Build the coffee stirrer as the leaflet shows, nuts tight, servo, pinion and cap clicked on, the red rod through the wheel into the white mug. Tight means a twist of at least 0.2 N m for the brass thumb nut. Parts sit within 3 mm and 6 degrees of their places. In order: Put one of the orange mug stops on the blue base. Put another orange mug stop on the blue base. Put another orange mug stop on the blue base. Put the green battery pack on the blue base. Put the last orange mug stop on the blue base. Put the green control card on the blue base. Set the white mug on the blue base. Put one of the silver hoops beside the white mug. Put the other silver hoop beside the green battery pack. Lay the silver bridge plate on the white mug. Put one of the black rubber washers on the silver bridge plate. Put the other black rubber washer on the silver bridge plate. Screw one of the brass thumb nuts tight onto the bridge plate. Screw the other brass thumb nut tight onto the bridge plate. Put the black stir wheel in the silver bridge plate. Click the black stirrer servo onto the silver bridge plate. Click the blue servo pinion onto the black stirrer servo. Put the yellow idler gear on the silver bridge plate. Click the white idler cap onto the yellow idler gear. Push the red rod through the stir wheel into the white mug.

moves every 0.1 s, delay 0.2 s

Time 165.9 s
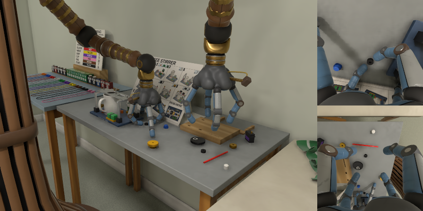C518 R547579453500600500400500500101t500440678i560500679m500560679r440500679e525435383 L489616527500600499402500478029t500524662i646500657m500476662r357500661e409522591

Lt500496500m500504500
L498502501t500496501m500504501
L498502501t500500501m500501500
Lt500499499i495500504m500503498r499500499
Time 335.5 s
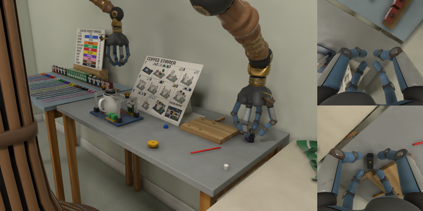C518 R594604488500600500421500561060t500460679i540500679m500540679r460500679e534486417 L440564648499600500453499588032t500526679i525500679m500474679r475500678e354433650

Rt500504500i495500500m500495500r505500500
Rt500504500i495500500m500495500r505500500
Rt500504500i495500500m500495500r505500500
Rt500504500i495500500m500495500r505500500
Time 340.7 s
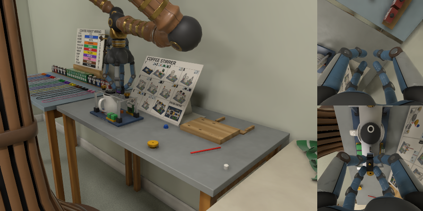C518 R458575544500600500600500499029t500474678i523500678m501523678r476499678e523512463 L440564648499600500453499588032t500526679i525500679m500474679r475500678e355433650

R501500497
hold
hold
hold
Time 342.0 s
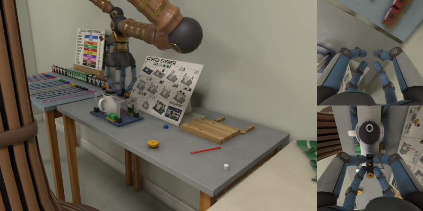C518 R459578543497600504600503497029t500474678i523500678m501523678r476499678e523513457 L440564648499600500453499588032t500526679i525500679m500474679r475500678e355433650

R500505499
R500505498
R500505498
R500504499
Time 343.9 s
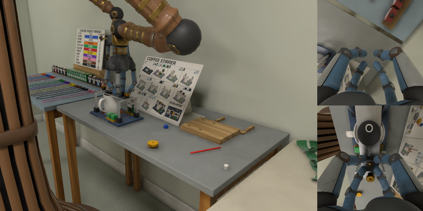C518 R459582544497600504600503496033t500472678i525501678m502524678r475498678e522515456 L440564648499600500453499588032t500526679i525500679m500474679r475500678e355433650

R500488498i506499500r494501500
R500491499t500498501
hold
Ri502500501
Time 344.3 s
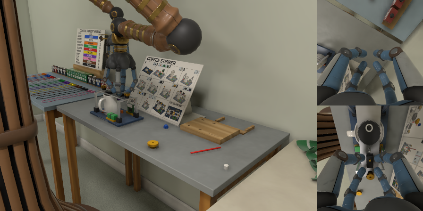C518 R459579543497600504600503496044t500467678i530500678m501530678r469499678e522514456 L440564648499600500453499588032t500526679i525500679m500474679r475500678e355433650

Rm500501500
Rt500503500i498500500m500498500r502501500
Rt500508500i492500500m500492500r507501500
R499499498t500512500i488500500m500489500r511500500
Rt500512500i488500500m500488500r511500500
Rt500505500i494500500m500495500r507500500
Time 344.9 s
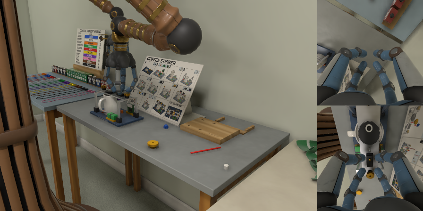C518 R459578544497600504600503496040t500471679i530500679m500530679r469500679e522514456 L440564648499600500453499588032t500526679i525500679m500474679r475500678e355433650

Rt500503500i495500499m500495500r505500500
Rt500503499i496500498m500497499r503500499
Rt500508497i489500495m500490495r509500495
Rt500502499i498500499m500497499r503500499
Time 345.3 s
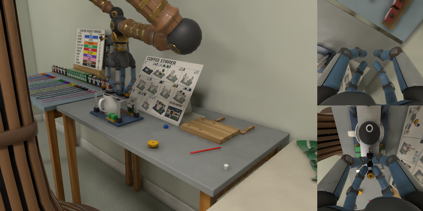C518 R459578543497600504600503496020t500481679i520500679m500520679r480500679e522514456 L439564648499600500453499588032t500526679i525500679m500474679r475500678e355433650

Rt500498501i502500502m500501502r499500502
Rm500504503r497500503
hold
hold
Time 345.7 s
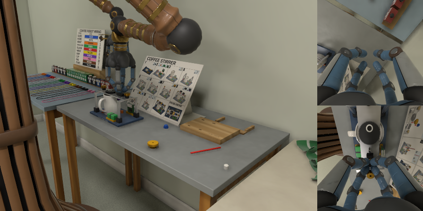C518 R459578543497600504600503496012t500484678i515500677m500516678r484500678e522514456 L440564648499600500453499588032t500526679i525500679m500474679r475500678e355433650

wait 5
R500500499
R500502499
R500503498
R500504498
R500504499
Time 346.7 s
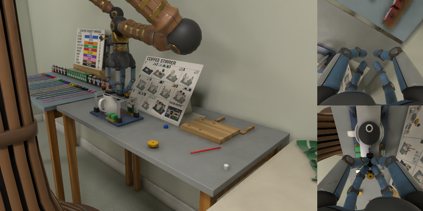C518 R459579543497600504600503496015t500483679i517500679m500518679r482500679e522514456 L440564648499600500453499588032t500526679i525500679m500474679r475500678e355433650

R500505499m499501500
R499505499
R500499499
Rm498501501r498501501
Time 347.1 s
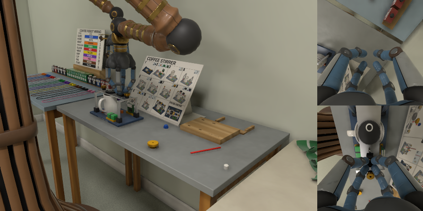C518 R459580543497600504600503496015t500483679i517500679m501517678r483499678e522514456 L439564648499600500453499588032t500526679i525500679m500474679r475500678e355433650

R500500499
hold
hold
hold
R499489499t500495500i505500500m500505500r495500500
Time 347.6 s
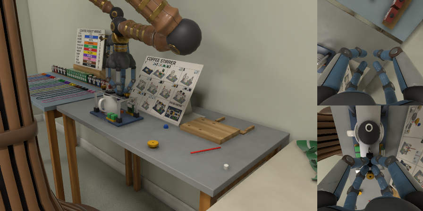C518 R459579543497600504600503496016t500483679i517500679m500518679r482500679e522514456 L439564648499600500453499588032t500526679i525500679m500474679r475500678e355433650

R502478498t500490500i510500500m500512500r488500500
R515477491t500489500i512500500m500512500r489500500
R529484484499500500500m500508500e515482479
R538494480e515479470
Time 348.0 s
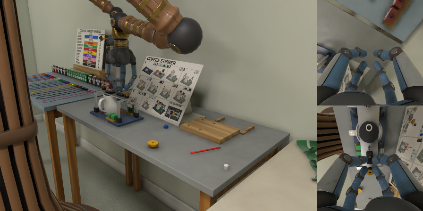C518 R460573543497600504600503496030t500475679i523500679m500525679r475500678e523514456 L439564648499600500453499588032t500526679i525500679m500474679r475500678e355433650

R543503478499499499500
R544507477499500499500
R544507477498500499500
R543508477e506481468
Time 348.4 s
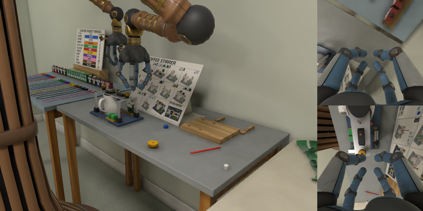C518 R478572535498600503600502497040t500470679i530500679m500530679r470500679e528505443 L440564648499600500453499588032t500526679i525500679m500474679r475500678e355433650

R543511478499500499500e504482469
R542516478e501485473
R539521480499500499500
R532529484
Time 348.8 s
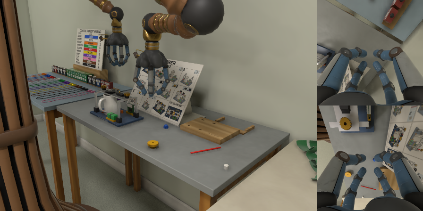C518 R498577525499600501600501497040t500470679i530500679m500530679r470500679e531498427 L440564648499600500453499588032t500526679i525500679m500474679r475500678e354433650

R523538488
R511543493e492512500
R502543497e493514506
R499535499500500499500
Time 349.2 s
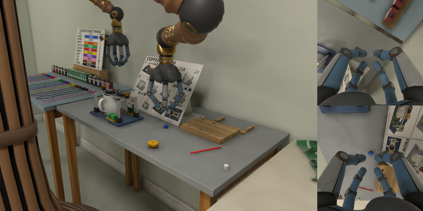C518 R511592519499600500600501497040t500470679i530500679m500530679r470500679e529497418 L440564648499600500453499588032t500526679i525500679m500474679r475500678e355433650

R499525500
R499512499
R499503499
hold
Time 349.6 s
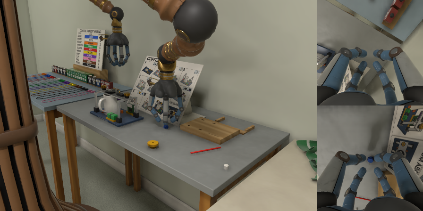C518 R511606519499600500600501497040t500470679i530500679m500530679r470500679e526502420 L440564648499600500453499588032t500526679i525500679m500474679r475500678e355433650

hold
hold
hold
R500505500500501500500t500505500i495500500m500496500r505500500
R500512500
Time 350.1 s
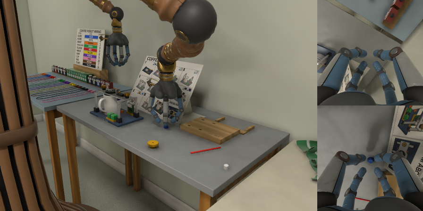C518 R511606518500600500600500497040t500470679i530500679m500530679r470500679e525503420 L440564648499600500453499588032t500526679i525500679m500474679r475500678e355433650

R500514500t500505500i495500500m500495500r505500500
R500512499t500505500i494500500m500495500r505500500
R499507499t500505500i494500500m500495500r505500500
Rt500505500i495500500m500495500r505500500
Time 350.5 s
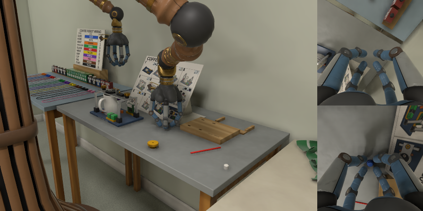C518 R511611519500600500600500496030t500476679i525500679m500526679r475500679e524505421 L440564648499600500453499588032t500526679i525500679m500474679r475500678e355433650

Rt500505500i495500500m500495500r505500500
Rt500505500i495500500m500495500r505500500
Rt500505500i495500500m500495500r505500500
Rt500503500i495500500m500495500r503500500
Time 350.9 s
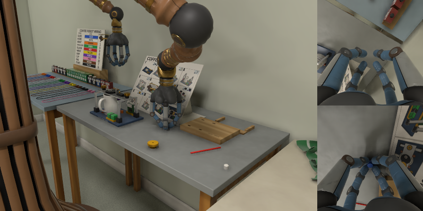C518 R511612519500600500600500496018t500483679i518500679m500520679r481500679e523506421 L440564648499600500453499588032t500526679i525500679m500474679r475500678e355433650

Rt500505497i492500496m500492496r508500496
Rt500505496i492500495r508500495
hold
Ri494500496
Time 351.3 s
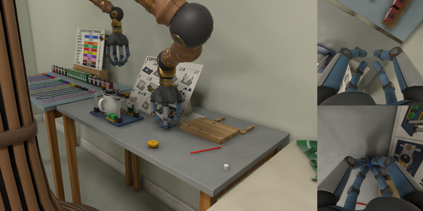C518 R511612519500600500600500496013t500485679i516500679m499517679r483500679e523506421 L440564648499600500453499588032t500526679i525500679m500474679r475500678e355434650

hold
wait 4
R499489499
R499475499e508489500
R500461500i494500497m500494496e512482498
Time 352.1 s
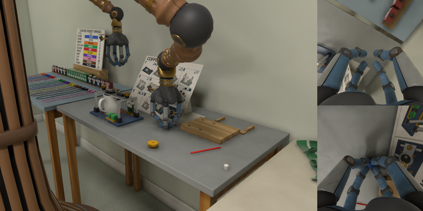C518 R511611519500600500600500496012t500485678i516500678m500517678r484500678e523506421 L440564648499600500453499588032t500526679i525500679m500474679r475500678e355433650

R498453501t500505497i492500496m500492495r507500496e512481498
R490452504t500506497i491500495m500491495r509500495e510486503
R481455509t500507497i490501495r510500495e509492511
R471463514t500507496i489501494m500489494r511500494e508498520
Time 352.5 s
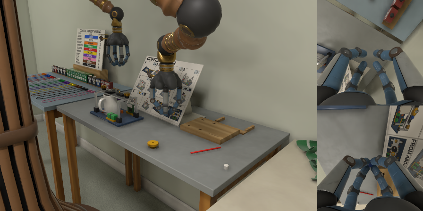C518 R511594519500600500600500496011t500485678i515500678m500516678r484500678e527499419 L440564648499600500453499588032t500526679i525500679m500474679r475500678e355433650

R463471518t500508496i488500494m500488494r512500494
R458478521t500508495i487500493m500487493r513500493
R455483522t500509495i486500492m500486492r514500492
R454487523t500510494i485500491m500485491r515500491e498516544
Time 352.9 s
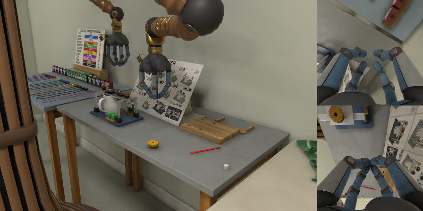C518 R497579526500600500600500496011t500486678i515500678m500516678r485500678e530498425 L440564648499600500453499588032t500526679i525500679m500474679r475500678e355433650

R454489522i484500490m500483490r516500490e496515546
R454489522t500511494i483500490r517500490e493516546
R454490522t500512493i482500489m500482489r518500489e489517546
R455492521i481500488m500481488r519500488e486517546
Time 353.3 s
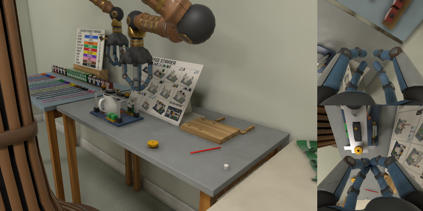C518 R477573536500600500600500496010t500486678i514500678m500516678r485500678e529505443 L440564648499600500453499588032t500526679i525500679m500474679r475500678e355433650

R458496519e485516542
R473507512e488512525
R489516504e493506507
R498512499e497502499
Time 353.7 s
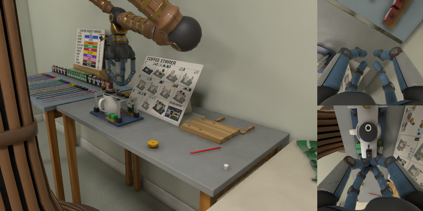C518 R458571545500600500600500496010t500486678i514500677m500516677r485500677e523512463 L439565648499600500453499588032t500526679i525500679m500474679r475500678e355433650

hold
hold
hold
R500500499
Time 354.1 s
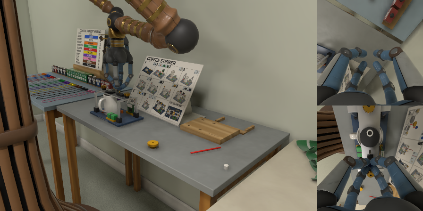C518 R457575546500600500600500496010t500486678i514500677m500516677r485500677e521514465 L440564648499600500453499588032t500526679i525500679m500474679r475500678e355433650

R500502500
R500504500
R500505499
R500504498
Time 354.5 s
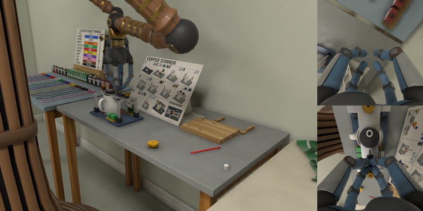C518 R457575546500600500600500496010t500486678i514500677m500516677r485500677e521514465 L439564648499600500453499588032t500526679i525500679m500474679r475500678e355433650

R500504498
R500504499
R500504499
R500505499
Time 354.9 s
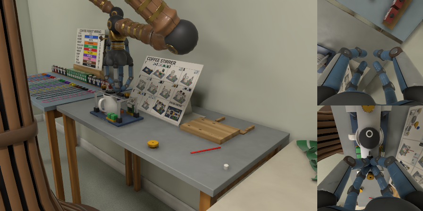C518 R457578546500600500600500496010t500486678i514500677m500516677r485500677e520515464 L439564648499600500453499588032t500526679i525500679m500474679r475500678e355433650

R500505499
R500504499
R500504499i482501489r518500489
hold
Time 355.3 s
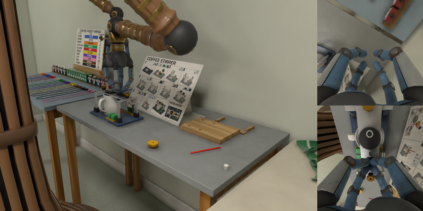C518 R457579546500600500600500496010t500486678i514500677m500516677r485500677e520515464 L440564648499600500453499588032t500526679i525500679m500474679r475500678e355433650

hold
Rt500506497i491500495m500490495r510500495
R500502500t500499500i499500500m500499500r501500500
Ri501500500m500501500r499500500
Rt500499500i502500500m500501500r499500500
Rt500498499i502500499m500502499r499500499
R500500499t500497500i503500500m501503500r498500500
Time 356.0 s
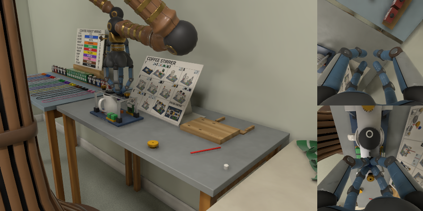C518 R457579546500600500600500496013t500485678i515500677m499517678r483500678e520516464 L440564648499600500453499588032t500526679i525500679m500474679r475500678e355434650

R500490499t500489500i511500501m501510500r490500500
R501478497t500484501i516500502m501517501r482500501
R505470489t500482501i519500501m500519501r480500501e510489497
R510471479t500486501i516500501m500515501r485500501e519479490
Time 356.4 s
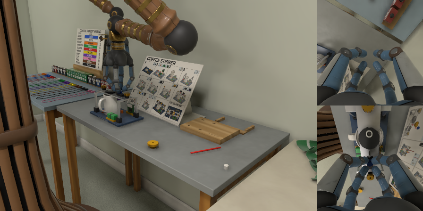C518 R457576546500600500600500496027t500477678i522500677m500523677r477500678e520515464 L440565648499600500453499588032t500526679i525500679m500474679r475500678e355434650

R516487468m500508501e519478472
R521504459e514483455
R523512456e509485447
R523514456t500499500e506484446
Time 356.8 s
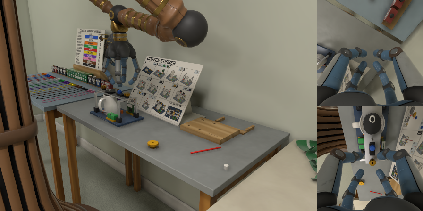C518 R462568536500600501600500496060t500460679i540500679m500540679r460500679e527508457 L439564648499600500453500588032t500526679i525500679m500474679r475500678e355433650

R523515457e504482447
R522515457e502480448
R522515457e499477450
R522515458e497475451
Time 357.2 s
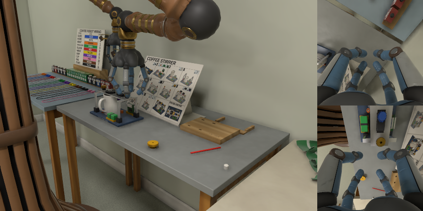C518 R473575517500600501600500496062t500459679i541500679m500540679r459500679e530501432 L440564648499600500453499588032t500526679i525500679m500474679r475500678e354434650

R522514458
R522514457
R522515457
R522515458e490473462
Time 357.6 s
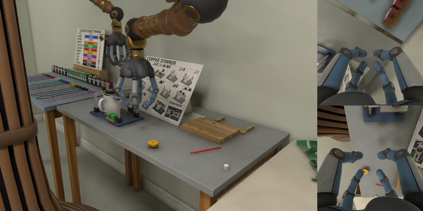C518 R483582498500600500600500496062t500459679i541500679m500540679r459500679e528490409 L440564648499600500453499588032t500526679i525500679m500474679r475500678e355433650

R522515458e489473466
R521518460e488477470
R516526468e489489480
R512532477
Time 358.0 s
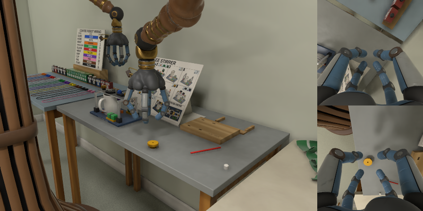C518 R494589480500600500600500496062t500459679i541500679m500540679r459500679e523478390 L440564648499600500453499588032t500526679i525500679m500474679r475500678e355434650

R506530487
R501523496
R499512500
hold
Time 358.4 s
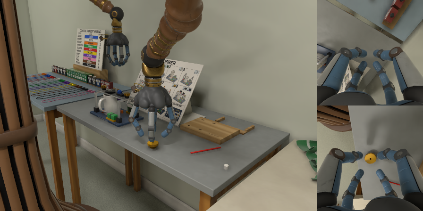C518 R498602471499600500600501496062t500459679i541500679m500540679r459500679e518478384 L440564648499600500453499588032t500526679i525500679m500474679r475500678e355434650

hold
hold
hold
hold
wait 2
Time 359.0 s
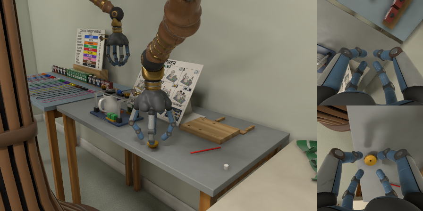C518 R498604471500600500600500496062t500459679i541500679m500540679r459500679e518480384 L440564648499600500453499588032t500526679i525500679m500474679r475500678e355434650

R498506501t500505500i495500500m500495500r505500500
R499512501500499499500
R499513501t500505500i495500500m500495500r505500500
R499511500t500505500i495500500m500495500r505500500
R499507499t500505500i495500500m500495500r505500500
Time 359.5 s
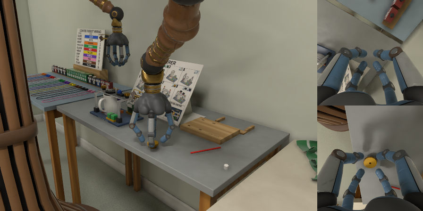C518 R498607472500600500600500497054t500464679i537500679m500537679r463500679e517482385 L440564648499600500453499588032t500526679i525500679m500474679r475500678e355434650

Rt500505500i495500500m500495500r505500500
Rt500505500i495500500m500495500r505500500
Rt500505500i495500500m500495500r505500500
Rt500505500i495500500m500495500r505500500
